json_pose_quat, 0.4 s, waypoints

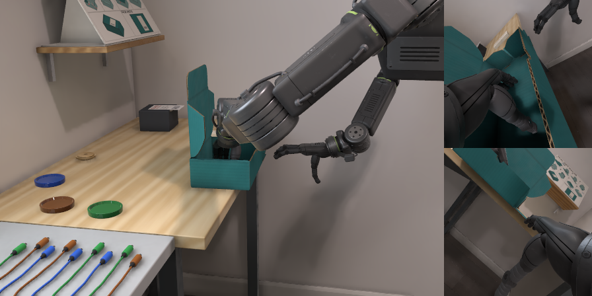R 370 -244 734, 51 15 -85, 81 24 53, 81, tips 13 -31 89, 18 110 90, 3 111 91, -11 111 87, -26 105 69. L 478 -14 797, 4 2 -100, -46 89 -1, 81, tips 13 10 103, 18 -89 104, 3 -90 105, -11 -90 102, -24 -88 86. Base. Camera 20 1153 1221, 37 -89 -28, -93 -37 -3
{"right": {"position": [0.370, -0.244, 0.734], "rotation": [0.164, 0.574, 0.772, 0.220], "gripper": 0.081, "thumb": [0.013, -0.031, 0.089], "index": [0.018, 0.110, 0.090], "middle": [0.003, 0.111, 0.091], "ring": [-0.011, 0.111, 0.087], "little": [-0.026, 0.105, 0.069]}, "left": {"position": [0.478, -0.014, 0.797], "rotation": [0.024, -0.238, 0.971, 0.003], "gripper": 0.081, "thumb": [0.013, 0.010, 0.103], "index": [0.018, -0.089, 0.104], "middle": [0.003, -0.090, 0.105], "ring": [-0.011, -0.090, 0.102], "little": [-0.024, -0.088, 0.086]}, "base": [0.000, 0.000, 0.000]}

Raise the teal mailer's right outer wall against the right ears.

{"right": {"position": [0.381, -0.233, 0.708], "rotation": [0.162, 0.568, 0.776, 0.222], "thumb": [0.013, -0.031, 0.088], "middle": [0.003, 0.110, 0.092], "little": [-0.026, 0.105, 0.071]}, "left": {"position": [0.488, -0.021, 0.783], "rotation": [0.027, -0.242, 0.970, 0.003], "thumb": [0.013, 0.011, 0.103], "index": [0.018, -0.090, 0.104], "middle": [0.003, -0.091, 0.105], "ring": [-0.010, -0.090, 0.102]}}
